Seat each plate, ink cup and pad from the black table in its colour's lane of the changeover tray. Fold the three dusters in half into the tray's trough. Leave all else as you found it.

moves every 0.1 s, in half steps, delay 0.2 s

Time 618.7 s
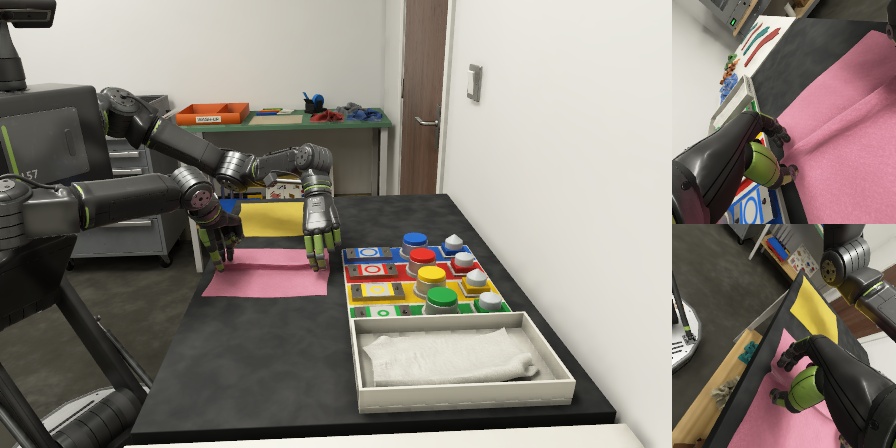C522 R437613483516599498501502600034t515522625i523571626m507571625r490540566l479539560e377556409 L490612481516599497502502600032t515477624i523429625m506430625r490459565l479461559e432584555

R497500502r500501500 Lm500499500
R497498500502500499500 Li500499500
hold
hold
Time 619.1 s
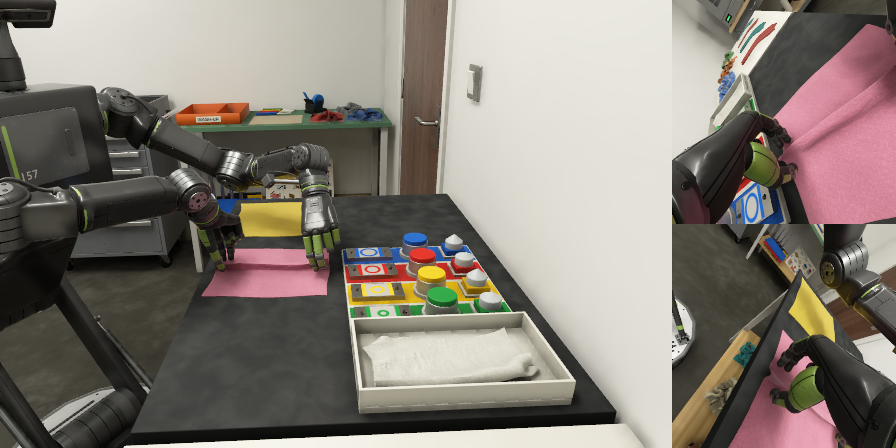C522 R437614483518598499501501600034t515522625i523571626m507571626r490540566l479539560e377557408 L490612482517599500502500600033t515477624i523429626m506429625r490460566l479461560e432584555

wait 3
R497500500 L497500500497500500500
R496502498503498500500 L497502500494500499500
R498504497506498501500 L497504500493500500500
R499506496507498500500 L499504498493502500500
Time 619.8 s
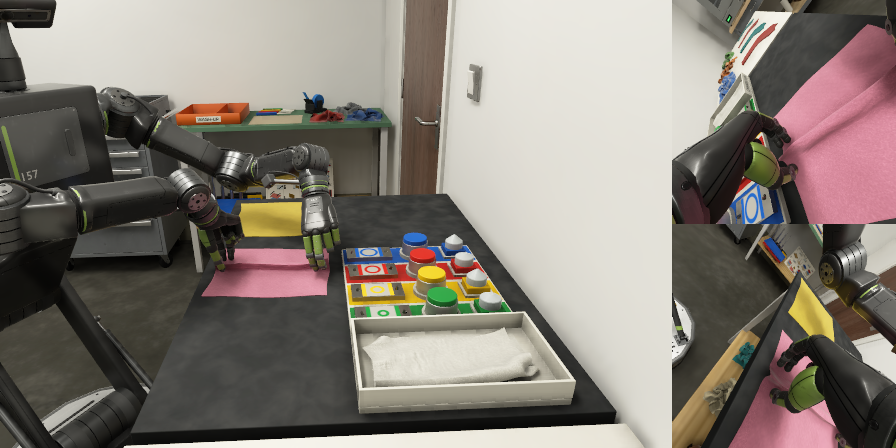C522 R437614483518598499501500600034t515522625i523571626m507571626r490540566l479539560e377557408 L490612482517599499502501600034t515477624i523429625m506429625r490460566l479461560e432584556

R498504497 L499504498494502499500
R499502498502500499500
L497500500
R497502500
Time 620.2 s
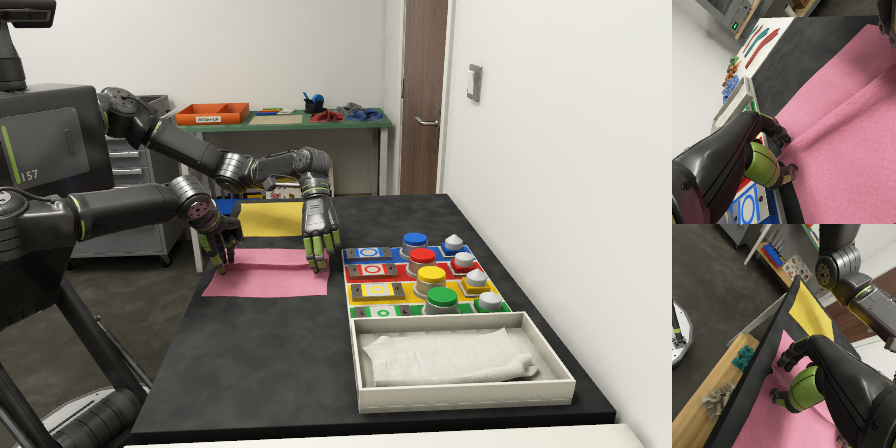C522 R437615483517598503500496600034t515522625i523571626m507571626r490540566l479539560e376560408 L490614482517598494503506600034t515477624i523429625m506429625r490460566l479461560e431586556

R497502500 L498500501
R497502500 L499500498
L499500498
L497502500
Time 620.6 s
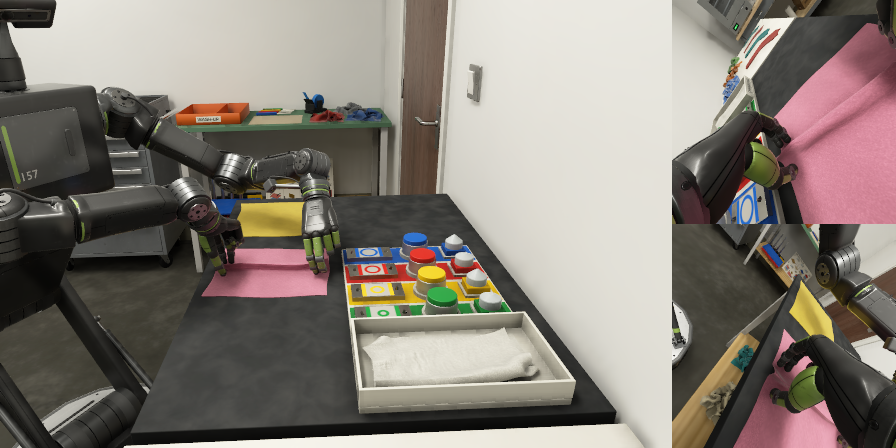C522 R437616483518598504500496600034t515522624i523571626m507571626r490540566l479539560e376560408 L490614482517598493503506600034t515477624i523429625m506429625r490460566l479461560e431586556

R499502498
hold
hold
Lt500500501
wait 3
Rt500505500i500494500m500494500 L499502498t500494500i500505500m500504500
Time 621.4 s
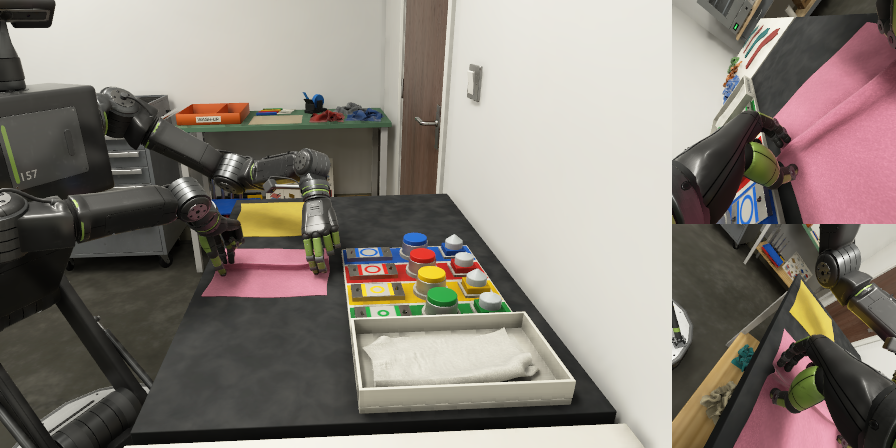C522 R437616483518598503500497600034t515522624i523571626m507571626r490540566l479539560e376560408 L490614482518598494503506600034t515477625i523429625m506429625r490460566l479461560e431586556

hold
Ri500494500m500494500 Lt500493499i500505500m500504500
R498500501t500506500i500493500m500494500 L497500500t500493499i500505500m500504500
Rt500506500i500493500m500494500 Lt500493499i500505500m500504500
Rt500507500i500493500m500494500 Li500505500m500504500
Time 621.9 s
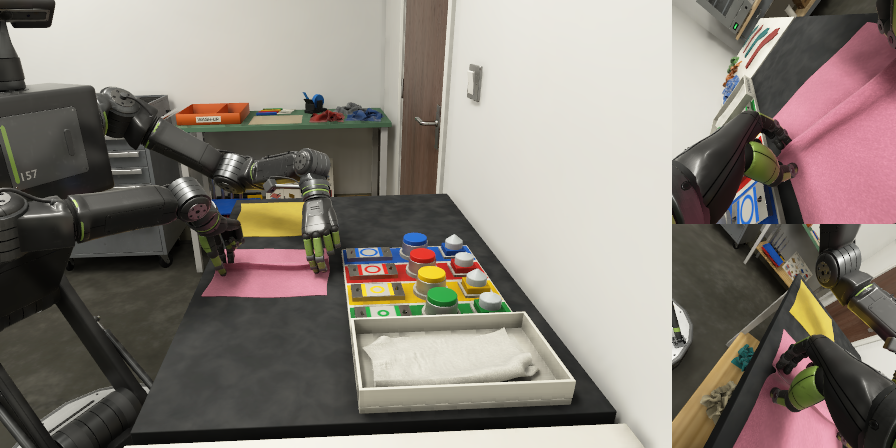C522 R437616483518598503500497600027t515524625i523566626m506565626r490540566l479539560e376560408 L490614482518598494503506600026t515474625i523434625m506433625r490460566l479461560e431586556

Rt500506499i500492499m500494499 Lt500495500i500505500m500504500
Rt500506500i500491499m500494500 Lt500495500i500505500m500504500
R497502495t500506500i500491499m500494500 Lt500495500i500505500m500504500
Ri500492499m500495500 L499500498t500494500i500506500m500504501
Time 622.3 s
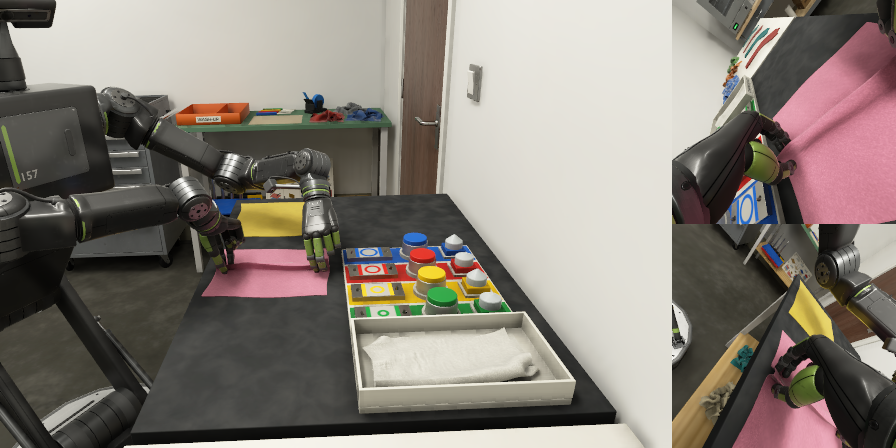C522 R437616483518598504500496600012t515531625i524560626m507558625r490540566l479539560e376560408 L490614482517598494503506600016t515470625i524440626m506438625r490460566l479461560e431586556

R496504498500500500500t500506500i499491499m500494500 Lt500494499i500506499m500504500
R496504498t500506500i499491498m500494500 L498502501t500494499i500507499m500505500
Rt500507500i499496499m500495500 Lt500494499i500507499m500506499
R497502495t500508499 Lt500495500i500502499m500505500
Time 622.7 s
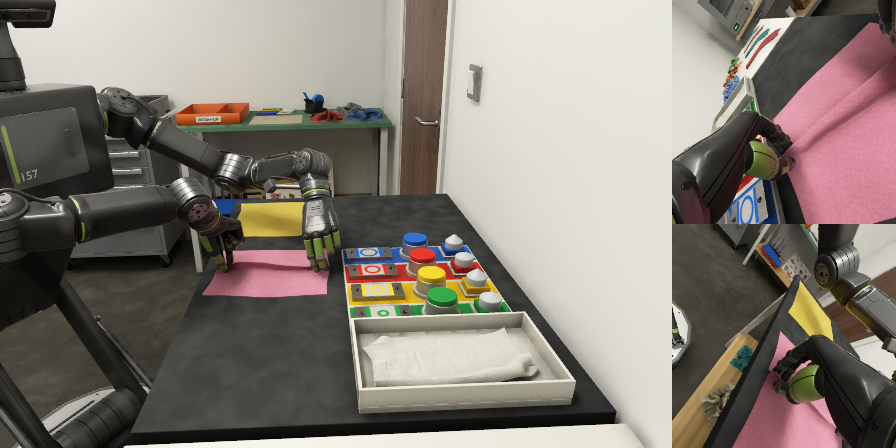C522 R437616483518598504500496600003t515535625i525555627m507552626r490540566l479539560e376560408 L490614482517598493503506600007t515465625i524444626m506442626r490460566l479461560e431586556

Rt501510497i498494498m499495497r500500499l500500499 L497502502t500495500i499501499m500505500
Rt501515495i498492497m499492496r500500497l500500498 Lt500494500m500505500
Rt501516495i498491497m499491496l501500497 Lt500492499m500506499
Rm499491496r500500497 Lt500492499m500502499
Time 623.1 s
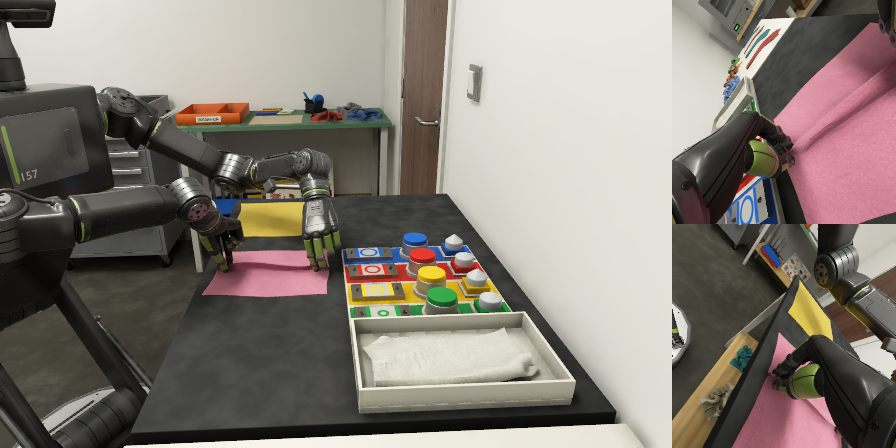C522 R437616483518598504500496600000t515536626i524552626m507551627r490541566l479539560e376560408 L490614482518598493503507600001t515462625i524446626m506447626r490460566l479461560e431586556

Rr500500497l501500497 Lt500492497i499503499m500505497
Rt501517495 L498502501t500488495i499506498m499508496r500500498l500500498
Rr499500497l500500497 Lt501486495i499507498m499509496r500500497
R496502498i497493497r499500497 L497500500l501500497
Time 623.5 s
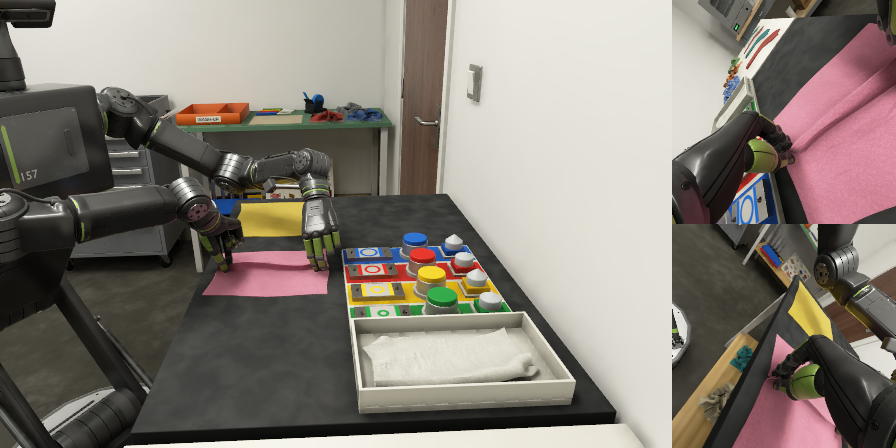C522 R437616483518598504500496600000t515537626i525549625m508550627r491540562l480539556e376560408 L490614482518598493503506600000t515460626i524445626m507447627r490460566l479461560e431586556

Rl500500498 Lr500500497
Rr500501497l500501498 Lr500500497l501499498
Ll500500498
L498502501r500500497l500500498
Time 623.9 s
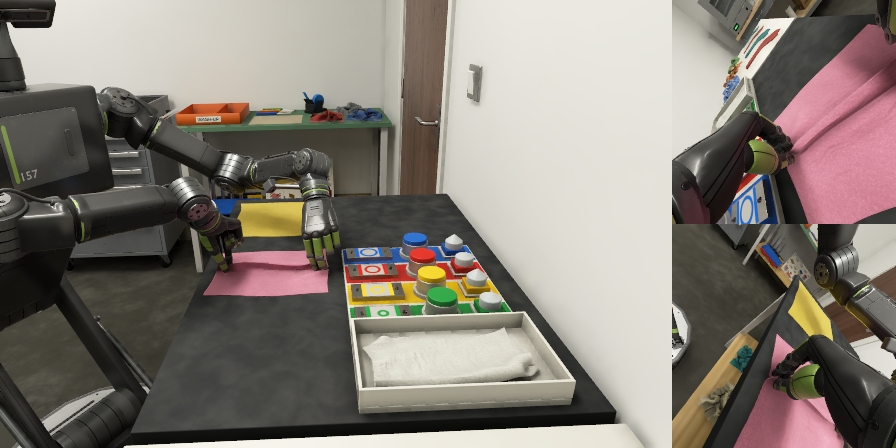C522 R437616483518598504500496600000t515537626i524550626m508550627r490540559l479539553e376560408 L490614482517598493503506600000t515460625i524447626m507448627r490460562l479461557e431586556

Rr500501499l500501499 Ll500500498
Lr500499497l500499498
Rr500501499l500501499 L498500501l500499498
Rr500501499l500501499 Lr499499498l500499498
Lr499499498l500499498
Rr499501499 L498502501
Lr500499499
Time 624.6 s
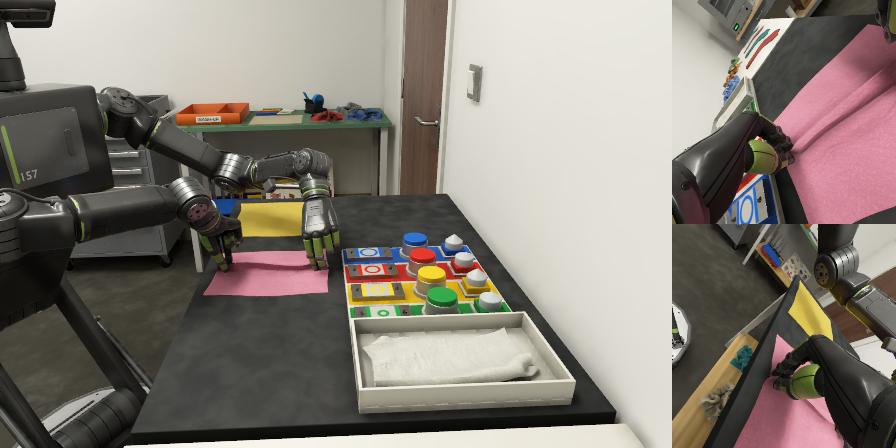C522 R437616483518598504500496600000t514537626i524550626m508550627r490543556l478542551e376560408 L490614482517598493503507600000t515460625i524447626m507448627r490458556l478458551e431586556

Lr500498499
hold
R496502498 L498500501
hold
hold
hold
L498502501
hold
hold
hold
L498500501
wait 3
R496502498498500501500t501514495i498495498m498494496r500500501l500500501
R497502500496500501500t501503498i500505501m499504498r500499504l500500503
Rt501491498i500514501m499515498r501498508l501498507
Rt501486499i500519500m500516499r500499505l501498505
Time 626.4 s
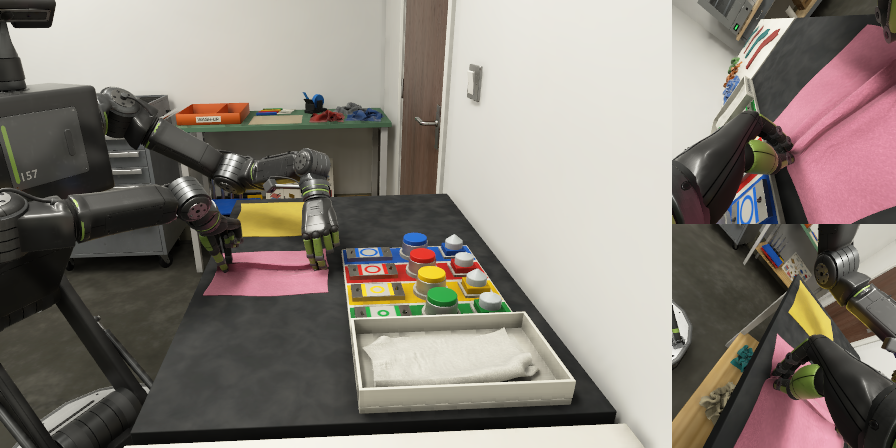C522 R437616483518598503500497600000t514537626i524550626m507551627r490543556l478542551e376560408 L490614482517598493503506600000t515460625i524447626m507448627r490457555l478458551e431586556

Rt501484500i500518500m500517500
R497500500t500491500i499518499m500509500r500500502l500500502
Rt500497500i499513499m500504500
Ri499510499r500500502
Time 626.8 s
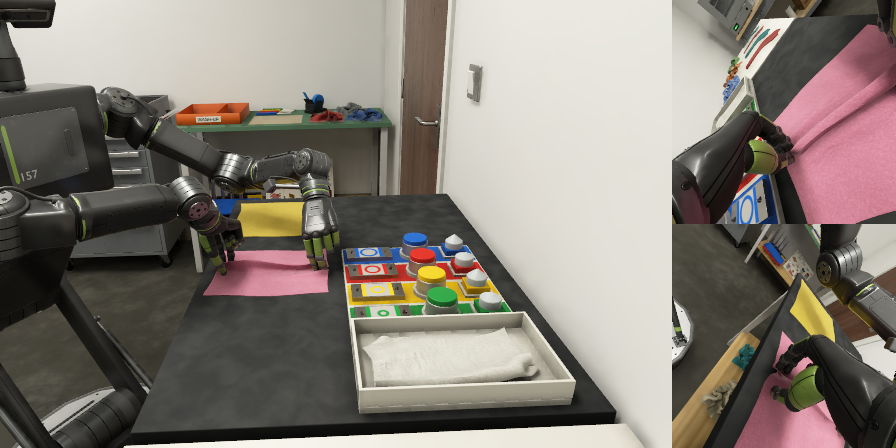C522 R437616483517598502500498600031t515523624i524569625m506570625r490541562l478540557e376560408 L490614482517598493503506600000t515460625i524447626m507448627r490457555l478458551e431586556

Ri500502500r500500502l500500501
Rt500503500i501502501r500499502l501499501
Rt500508499i501498501m500497499r500499501
Rt501512498i500496500m500495499r500500497l501500498
Rt501511498r500500497
